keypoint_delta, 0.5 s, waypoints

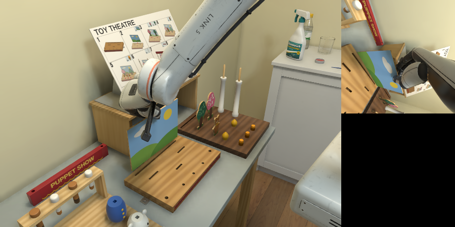R -65 425 723, 33 73 60, -87 -1 49, 0, tips 22 55 176, 32 79 176, 10 74 177, -15 61 79, -31 60 72. Base. Camera 610, -1 50 86, 100 2 0

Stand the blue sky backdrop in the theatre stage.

R498499501498499505497501502t498517494i499493498m498490495r501500500l501500500
